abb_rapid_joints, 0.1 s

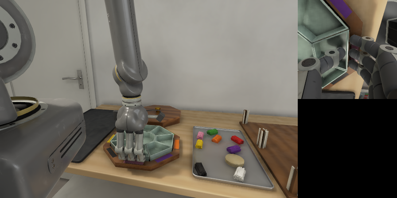R joints 29 32 -3 141 10 8 148, 337 -177 863, 0 -1 -100, -97 24 0, 7, tips 0 -16 175, 30 13 177, 0 14 177, -30 14 177. Torso joints 832. Base. Camera -155 -222 1193, 96 -1 -27, -2 -100 -2
MoveAbsJ [28.9,32.1,-3.4,140.8,9.6,8.2,148.3], vmax, fine, tool0;
g_MoveTo 6.7;
Set_thumb [0.0,-16.2,174.8];
Set_index [30.3,13.3,177.1];
Set_middle [0.0,13.9,177.0];
Set_ring [-30.3,14.3,176.9];
Set_torso [832.0];
Set_base [0.0,0.0,0.0];

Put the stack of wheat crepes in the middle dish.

g_MoveTo 13.6;
Set_thumb [0.0,-19.8,175.4];
Set_index [30.3,16.8,177.7];
Set_middle [0.0,17.3,177.6];
Set_ring [-30.3,16.9,177.5];
